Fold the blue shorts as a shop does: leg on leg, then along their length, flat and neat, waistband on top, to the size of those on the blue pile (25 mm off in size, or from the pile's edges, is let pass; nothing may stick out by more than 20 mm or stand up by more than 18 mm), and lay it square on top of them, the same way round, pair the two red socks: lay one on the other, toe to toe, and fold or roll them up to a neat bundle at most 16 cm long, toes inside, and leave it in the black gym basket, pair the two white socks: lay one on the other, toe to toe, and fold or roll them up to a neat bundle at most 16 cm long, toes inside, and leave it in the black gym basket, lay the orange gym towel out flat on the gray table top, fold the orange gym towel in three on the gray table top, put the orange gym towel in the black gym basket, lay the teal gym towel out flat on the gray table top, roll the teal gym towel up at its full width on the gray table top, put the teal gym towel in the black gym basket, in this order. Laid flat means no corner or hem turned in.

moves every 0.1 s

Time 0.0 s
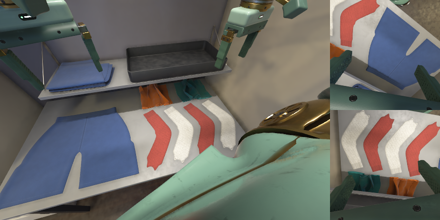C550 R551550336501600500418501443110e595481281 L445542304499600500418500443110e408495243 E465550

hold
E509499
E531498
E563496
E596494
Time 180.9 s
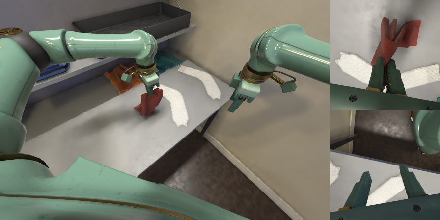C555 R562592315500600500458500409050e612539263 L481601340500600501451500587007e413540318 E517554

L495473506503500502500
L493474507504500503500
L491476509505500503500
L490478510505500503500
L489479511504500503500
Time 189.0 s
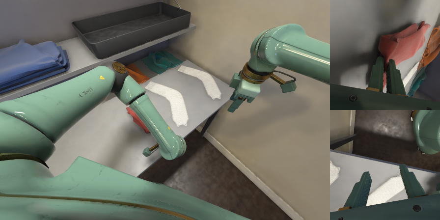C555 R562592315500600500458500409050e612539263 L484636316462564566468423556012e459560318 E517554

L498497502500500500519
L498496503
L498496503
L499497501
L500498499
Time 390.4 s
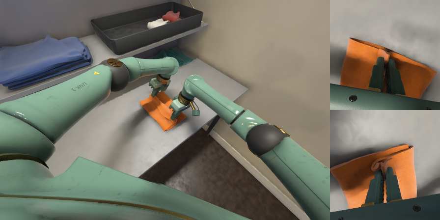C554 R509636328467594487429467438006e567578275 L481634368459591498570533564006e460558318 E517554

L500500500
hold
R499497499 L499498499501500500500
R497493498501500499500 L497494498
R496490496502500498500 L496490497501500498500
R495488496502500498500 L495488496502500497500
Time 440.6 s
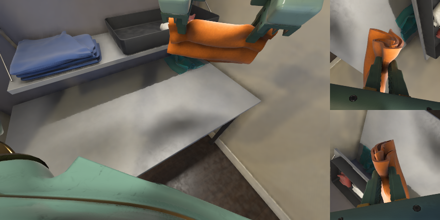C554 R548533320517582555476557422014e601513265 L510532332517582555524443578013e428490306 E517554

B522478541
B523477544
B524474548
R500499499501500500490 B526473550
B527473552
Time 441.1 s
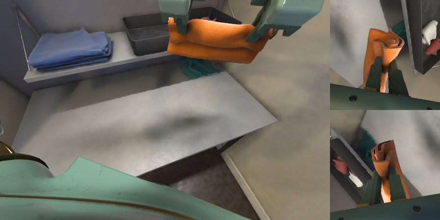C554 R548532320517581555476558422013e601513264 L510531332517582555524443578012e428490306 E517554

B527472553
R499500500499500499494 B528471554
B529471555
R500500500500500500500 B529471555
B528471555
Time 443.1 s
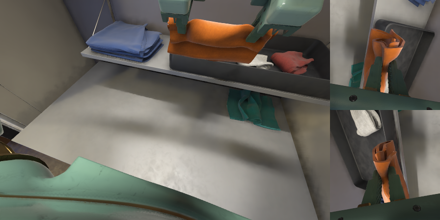C555 R548533320517582555476557422013e602513266 L510532332517582555524443578012e428490306 E517554

B502498504
hold
hold
hold
hold
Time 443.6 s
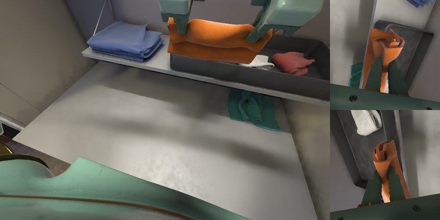C554 R548533320518582555476558422013e602513267 L510532332517582555524443578012e428490306 E517554

hold
hold
hold
E499500
E486491
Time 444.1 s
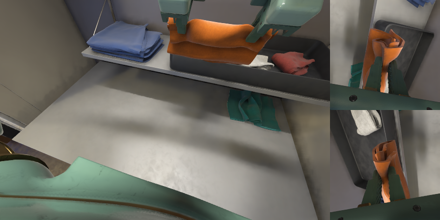C554 R548533320517582555476558422013e602513267 L509532332517582555524443578012e428490305 E517554

E463475
E440460
E434457
E451468
hold
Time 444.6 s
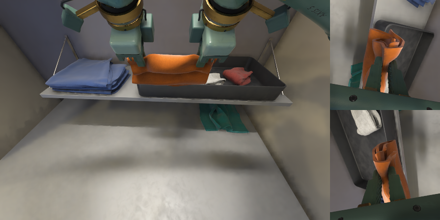C544 R521537328502582558498558418013e587517292 L481536329501582557502443582012e409495281 E501544

hold
hold
hold
hold
hold
R500499504 L500499504
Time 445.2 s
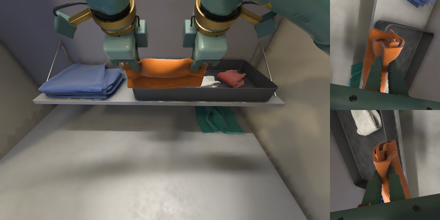C543 R519537328501582558500558418013e586518294 L478536329500582557500443582012e408495279 E500543

R501499509501500500500 L501499509501500500500
R501500512502500500500 L501500512502500500500
R501501513502500500500 L501500513
R501500514502500500500 L501500514502499499500
R501499514502500500500 L501499515503499499500
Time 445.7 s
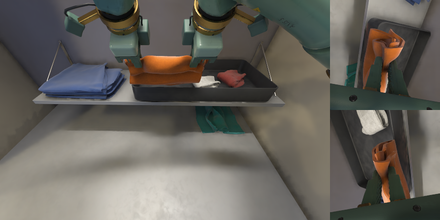C543 R519537335501580559500559420013e585521295 L479536336500581559500441581012e410497282 E500543

R502500515502500500500 L501499515503500500500
R502500516503500500500 L501500516503500500500
R502501517503500500500 L501500517503500500500
R501500518503500500500e495515505 L501500518503500500500
R501500519503501500500e492517506 L501501519503500499500
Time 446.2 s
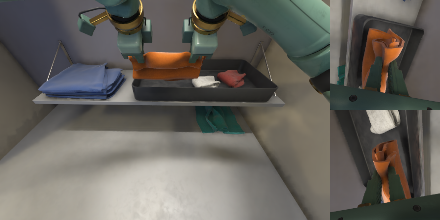C543 R520538345500578563500563422013e583528297 L480537345500578562501438578012e412501286 E500543

R502501520503501500500e492514505 L501501520503500499500
R502502520503500500500 L501501520504500500500
R502501520503500500500 L501500520504500500500
R502501521503500500500 L502501521504500500500
R501501522504500500500 L502501523504500500500
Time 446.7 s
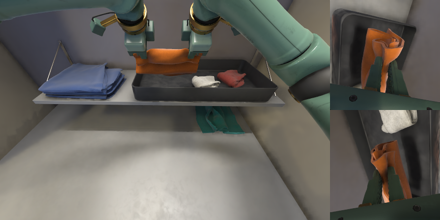C543 R521539356501575566499566425011e578535300 L480538357501575566501434575012e415505290 E500543

R502502524504500500500 L501501524504500500500
R502503524504500500500 L502502524504500499500
R502502525504500500500 L502502525505500499500
R502503525505500500500 L502503525505500500500
R502504525505500500500 L502503525504500500500
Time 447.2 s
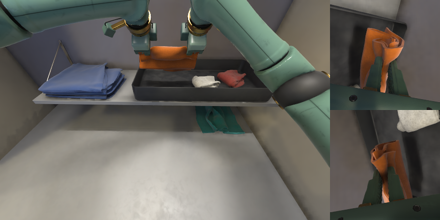C543 R522540370501571571500571429011e574541301 L481539371501571571501429571012e420511294 E500543

R502504525504500500500 L502504525504500500500
R502504524504500500504 L502505525505500500500
R501505524505500500500 L501506524505499500500
R501507523505500500500 L501506523505500499500
R501508521504500501500 L502507522505500499500
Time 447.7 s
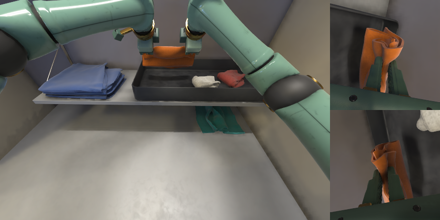C543 R523544384501566575500575434011e570543302 L482543385501566575501425566012e426517298 E500543

R500510520 L501510521503500500500
R500513520 L500514521
R500516520 L501516520
R500519518 L501519517
R500520512 L500520512
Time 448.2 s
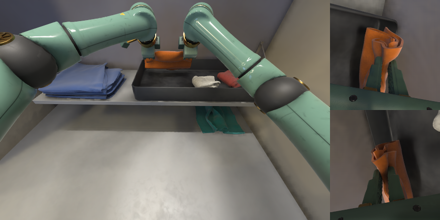C543 R524553396501565576499576435011e565545302 L483552396501565576501424565012e434525301 E500543

R499521505499500500500 L500521506500500500500
R499522497496500500500 L500523498496500500500e502506501
R500522491492500500500 L500523491492500500500
R500519487490500500500 L500518487491500500500
R500512486490500500500 L500512485490500500500
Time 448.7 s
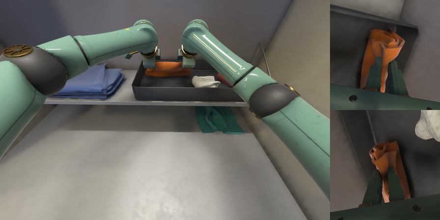C543 R523565394501572569499569428011e564549302 L483564395501572570501430572012e435529302 E500543

R500508485490500500500 L500508484489500500500
R500506484490500500500 L500506484489500500500
R500505483490500500500 L500505484490500500500
R499504484490500500500 L500504484490500500500
R499503485490500500500 L499503484490500500500
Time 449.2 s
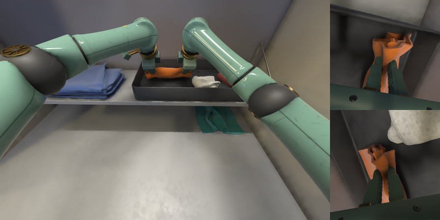C543 R523569386501584555499555416011e563549302 L483568386501584555501445584012e435529302 E500543

R500502486491500500500 L500503485491500500500
R500502486492500500500 L500503486492499500500
R500502487492500500500 L500502487492500500500
R499502488492500500500 L500501488492500500500
R499501488492500500500 L500501488492500500500
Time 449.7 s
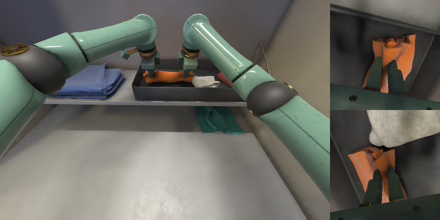C543 R523570379501591541499541409011e562548302 L482569379501591541501459591012e435528302 E500543

R500501489493500500500 L500501489493500500500
R501501489494500500500 L500501489493500500500
R500501490494500500500 L500500490494500500500
R500500492495500500500 L499500491495500501500
R500499495497500500500
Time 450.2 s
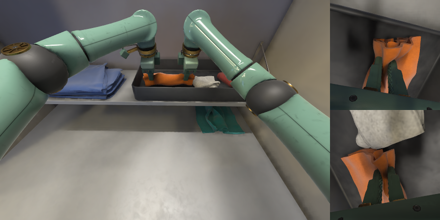C543 R523571374501595531499531405011e561546302 L482570374500595531501469595012e436528302 E500543

R500499497 L500500498498500500500
hold
L500499499
hold
R500500499499500500500
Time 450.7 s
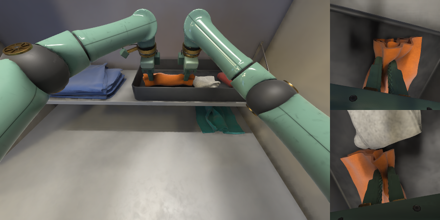C543 R523571373501596530499530404011e561546302 L482570374500596530501470596012e437528302 E500543

R500500498498500500500 L500500497498500500500
R500499496498500500500 L500500495497500500500
R500499495497500500500 L500500494497500500500
R500500494496500501500 L500499494496500500500
R499500494496500501500 L499499494495500500500
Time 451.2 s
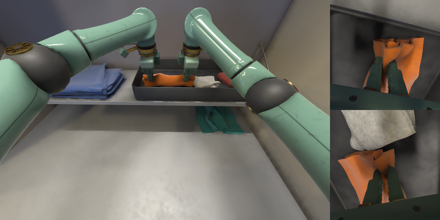C543 R523571371500597524499524403011e561546303 L482570372501597524501476597012e438528302 E500543

R500500494496500500500 L500500494495500500500
R500499494495500500500 L500500494495500500500
R500500495494500500500 L500500494495500500500
R500503496495500500500 L500503495495500500500
R500506497495500500500 L500507496495500501500
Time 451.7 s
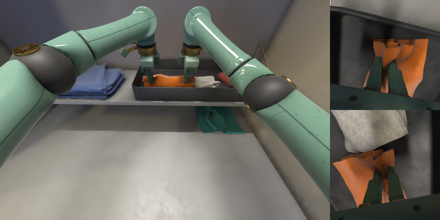C543 R523573369500599515498515401011e559544303 L482571369501599515501485599012e441528302 E500543

R500508499 L500508499
R500508501 L499508502499500500500
R500508503 L500508503
R500507504 L500507503
R500505503 L500505503
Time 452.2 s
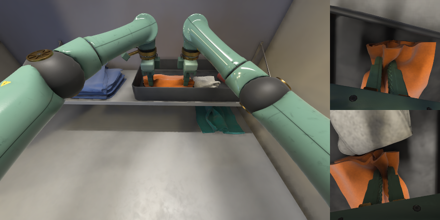C543 R523577370500599513499513401011e556544303 L482575371500599514501486599012e444531302 E500543

R500504502 L500505503
R500503501
hold
hold
hold
R501501500499500500510 L500502500500500500510
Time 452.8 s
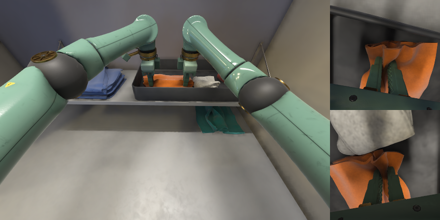C543 R523578371500599514499514401013e556545303 L482576371500599514501486599012e445531302 E500543

R500501498499500500505 L500502498499500500505
R500500497 L500501497499500500511
R500500497499500500504 L501501496
R500500497499500500510 L501501496499501500516
R500499496499500500500 L499500497
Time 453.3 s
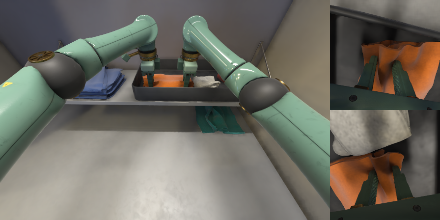C543 R523578369500599512499512401027e556545303 L482576370501599512502488599028e444531302 E500543

R500499496499500500506 L500500496499500500506
R500499496499500500500 L500500496
R500500496499500500505 L500500496499500500505
R500500497499500500500 L500500496498500500500
R500500497499500500506 L500501496498500500506
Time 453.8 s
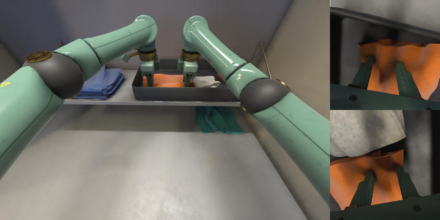C543 R523578368499600510499510401044e557546303 L482577368501600510501490600044e443531302 E500543

R500500496499500500500 L500501496
R501501496499500500505 L500500497499500500505
R500501497499500500500 L500500497
R500501497499500500506 L500501496499500500506
R499501496499500500500 L500501496
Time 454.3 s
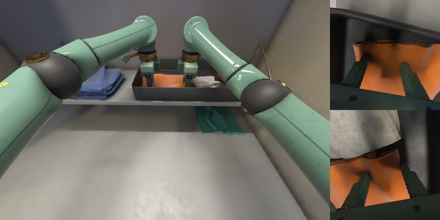C543 R523579366499600508499508400055e558546303 L482577366500600508501492600055e442532302 E500543

R500501496499500500505 L500500496499500500505
R500502496498500500500 L500500496
R500502497
L499501499
hold
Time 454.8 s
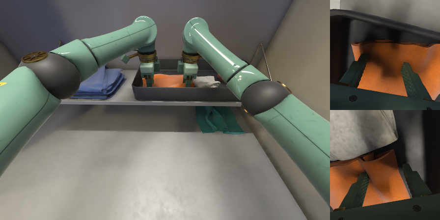C543 R523579365499600506499506400060e558547303 L482577365500600507502493600060e441532302 E500543

hold
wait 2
R500498499 L500496499
R500494499 L500491499
R500491499 L500487500
R500489499 L501484500501500500500
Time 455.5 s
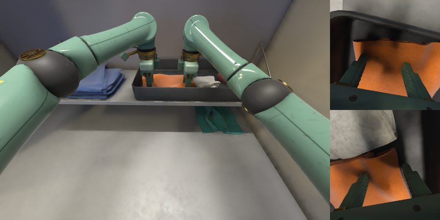C543 R523577365499600506498506400060e558546302 L482574365500600507502493600060e442530302 E500543

R500488500501500500500 L501482500503500500500
R500487500503500500500 L500481500504500500500
R500487502504500499500 L500481499505500500500
R500487503504500499500 L501481499505500500500
R499488504504500500500 L501482499504500500500
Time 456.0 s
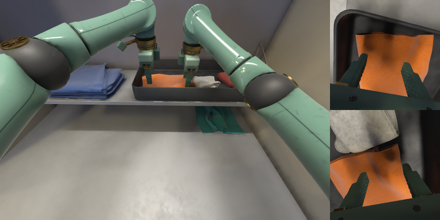C543 R523571366500599511499511401060e558542303 L482564365500599515502485599060e439525301 E500543

R500489504505500500500 L501483499504499501500
R500491504504500500500 L501486498504500501500
R500493503503500500500 L500489498503500500500
R499495501 L500494499
R500498500
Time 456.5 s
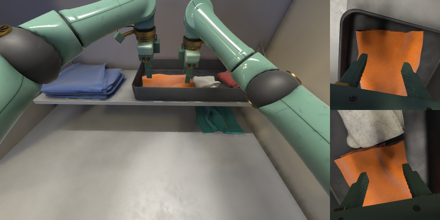C543 R523566368500598517499517402060e559541303 L483558365500598520501480598060e437521300 E500543

hold
hold
R499491497502499499500 L496494495502501500500
R498483494504498499500 L493489492503501500500
R497479491506497499500 L490486490504501500500
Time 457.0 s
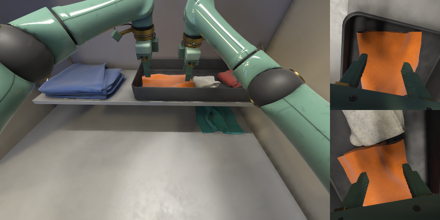C543 R522563367501598520500520402060e560540302 L481556363500597523502477597060e434520299 E500543

R498479490506497499500 L490485489504501500500
R498480489506497499500 L489485488504501500500
R496481488506497499500 L488486487505501500500
R495486485506496499500e516492498 L486489486505501500500
R495492482505495499500 L485492485505502500500
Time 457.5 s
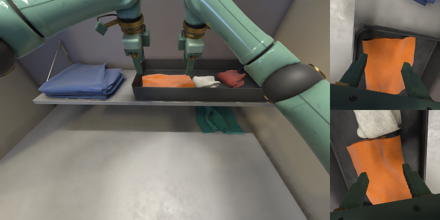C543 R520553361501595532507532406060e568536302 L475548357500595532504468595060e420516296 E500543

R496497478502493498500 L484496482502503501500
R494500473499492497500 L483499480499504502500
R493501468498491497500 L481501478498506502500
R492502464499490497500e517488495 L479501476498506502500
R492504461499490497500 L478502474497506502500e473497485
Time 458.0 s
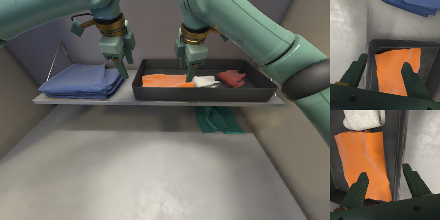C543 R517553345500594534523533409060e576533300 L465548346501594533513467593060e405516290 E500543

R492505460498490496500 L478503472497506502500
R492506462497489496500 L476503472497506502500
R492506466497489496497 L474504473497506502500
R493507473498489496500 L474504474497507502500
R494510480499488496492 L474505475497507503500
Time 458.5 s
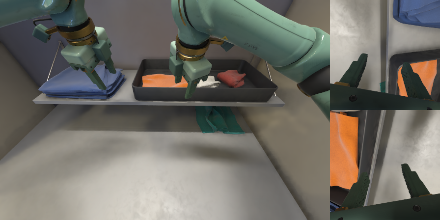C543 R513557326501595532544528415057e579529299 L451550331502596529525471592060e390517281 E500543

R495516485499487495500 L474505478497507503500
R496523488500486494491e498510502 L473506481498507502494
R496530490500486493500e498517503 L473506485498508502500
R496536490500486493492 L473508487498510501487
R497540492500486494500 L474510489498511500500
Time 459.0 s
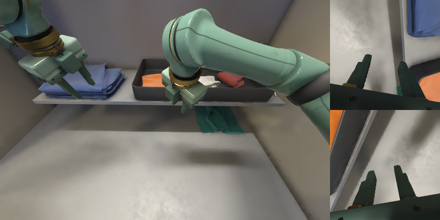C543 R510571320503595532567522429032e578537300 L437553322503596526540475588047e377522270 E500543

R498542493500486494492 L474512490498511500492
R499542495501486494500e497541498 L475515490498512500500
R499541496501487494494e497542496 L476517490499512500493
R500537498503488494500e498535495 L477518490499511500500
R501533501505490494496e500524495 L478519491499510500493
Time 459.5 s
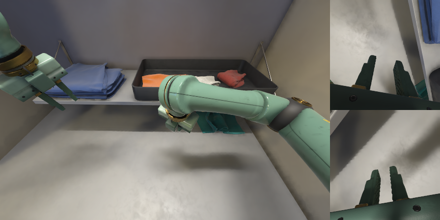C543 R510594317506593535585514450018e577558299 L423562316508597523559477577032e368532258 E500543

R503530503506492494500 L479521492499510500500
R505529504508493495496 L479522492499511500493
R506527505509493495500 L481522492499510499500
R508526506509494495500 L482522493500509499495
R509524507508494495500 L483522493500509500500
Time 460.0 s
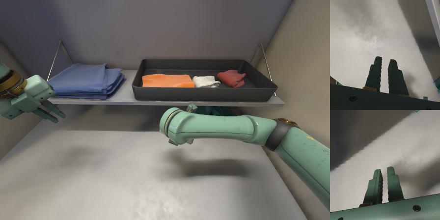C543 R512610320509586549593511464010e578573294 L412575312514597519573477565013e362539245 E500543

R509523507507494495497 L484521494499509500496
R509522508507495496500 L485520495499508500500
R509520508507495496495 L486520495500507500500
R508519507507495497500 L487519495500507500500
R508517508506496497500 L488518496500506500492
